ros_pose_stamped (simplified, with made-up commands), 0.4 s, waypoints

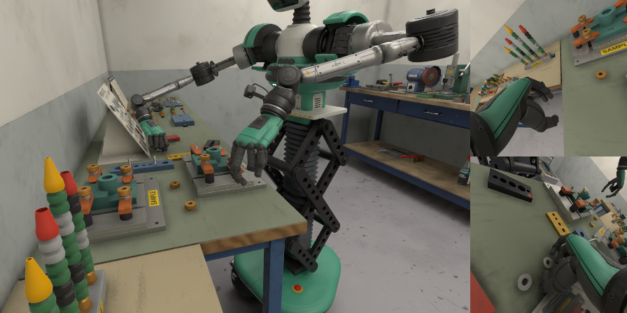R 494 -305 1, 0 0 -100, -29 96 0, 22, tips 16 21 107, 17 72 108, 6 44 74, -10 40 66, -21 40 59. L 503 360 128, 1 0 -100, -98 -18 -1, 38, tips 15 -20 124, 24 -73 125, 6 -73 125, -10 -40 66, -22 -39 59. Base. Camera 846 840 381, -51 -79 -33, -84 54 -1
right_pose: {position: {x: 0.4943, y: -0.3047, z: 0.0007}, orientation: {x: -0.148, y: 0.989, z: -0.002, w: 0.002}}
right_gripper: {position: 0.0220}
right_thumb: {thumb_x: 0.0164, thumb_y: 0.0209, thumb_z: 0.1068}
right_index: {index_x: 0.0167, index_y: 0.0722, index_z: 0.1076}
right_middle: {middle_x: 0.0062, middle_y: 0.0436, middle_z: 0.0744}
right_ring: {ring_x: -0.0098, ring_y: 0.0403, ring_z: 0.0665}
right_little: {little_x: -0.0212, little_y: 0.0395, little_z: 0.0591}
left_pose: {position: {x: 0.5026, y: 0.3602, z: 0.1285}, orientation: {x: -0.767, y: 0.642, z: -0.002, w: 0.003}}
left_gripper: {position: 0.0381}
left_thumb: {thumb_x: 0.0151, thumb_y: -0.0201, thumb_z: 0.1244}
left_index: {index_x: 0.0238, index_y: -0.0730, index_z: 0.1254}
left_middle: {middle_x: 0.0061, middle_y: -0.0734, middle_z: 0.1252}
left_ring: {ring_x: -0.0100, ring_y: -0.0401, ring_z: 0.0665}
left_little: {little_x: -0.0216, little_y: -0.0387, little_z: 0.0594}
base: {forward: 0.0000, left: 0.0000, turn_left: 0.000}

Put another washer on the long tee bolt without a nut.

right_pose: {position: {x: 0.4948, y: -0.3042, z: -0.0077}, orientation: {x: -0.149, y: 0.989, z: -0.002, w: 0.003}}
right_gripper: {position: 0.0219}
right_thumb: {thumb_x: 0.0163, thumb_y: 0.0218, thumb_z: 0.1067}
right_index: {index_x: 0.0164, index_y: 0.0721, index_z: 0.1078}
right_middle: {middle_x: 0.0062, middle_y: 0.0436, middle_z: 0.0745}
right_ring: {ring_x: -0.0099, ring_y: 0.0404, ring_z: 0.0667}
right_little: {little_x: -0.0217, little_y: 0.0395, little_z: 0.0584}
left_pose: {position: {x: 0.5024, y: 0.3604, z: 0.1284}, orientation: {x: -0.767, y: 0.642, z: -0.002, w: 0.003}}
left_thumb: {thumb_x: 0.0151, thumb_y: -0.0200, thumb_z: 0.1244}
left_index: {index_x: 0.0238, index_y: -0.0729, index_z: 0.1255}
left_middle: {middle_x: 0.0062, middle_y: -0.0738, middle_z: 0.1251}
left_ring: {ring_x: -0.0101, ring_y: -0.0402, ring_z: 0.0666}
left_little: {little_x: -0.0210, little_y: -0.0391, little_z: 0.0591}
